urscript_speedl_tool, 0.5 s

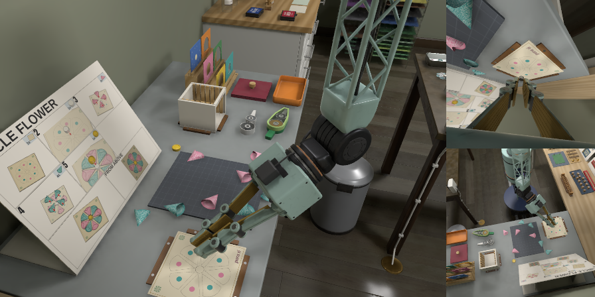R -32 603 456, -77 56 -32, 37 -2 -93, 13. Camera 666, 0 62 78, 100 -1 0

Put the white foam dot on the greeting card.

speedl(in_tool([0.006, 0.019, 0.020, 0.06, 0.03, 0.02]), a=5)
rq_move(240)
